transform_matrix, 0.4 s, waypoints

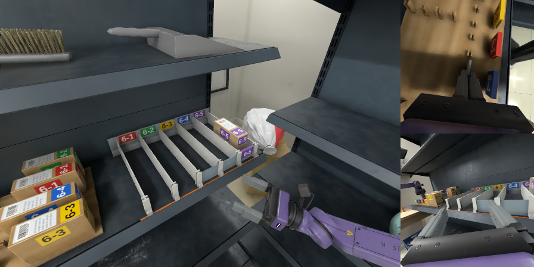R 472 -119 967, 40 90 15, 91 -41 1, 94. L 243 666 947, 27 -42 -87, -84 -54 0, 7. Base. Head 0 34. Camera 138 0 1399, 82 0 -57, 0 -100 0
right matrix: -0.067 0.912 0.404 0.472 -0.136 -0.410 0.902 -0.119 0.988 0.005 0.151 0.967; gripper: 0.094
left matrix: 0.465 -0.845 0.266 0.243 -0.731 -0.535 -0.424 0.666 0.500 0.003 -0.866 0.947; gripper: 0.007
base: 0.000 0.000 0.000
head: 0.001 0.602

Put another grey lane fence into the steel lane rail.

left matrix: 0.441 -0.858 0.262 0.243 -0.739 -0.513 -0.437 0.640 0.509 0.000 -0.860 0.983; gripper: 0.000
